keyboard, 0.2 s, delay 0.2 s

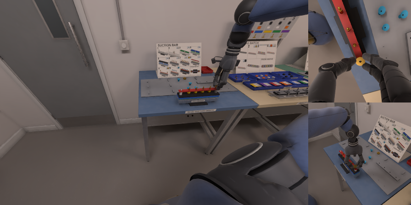R 396 320 568, 1 100 0, 31 0 95, 16, tips 0 -21 177, 15 17 178, -15 18 178. Base. Camera 428, 0 63 78, 100 0 0

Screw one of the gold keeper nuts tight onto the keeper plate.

> d2 q18 z9 thumb 0 -1 0 index 0 1 0 middle 0 1 0
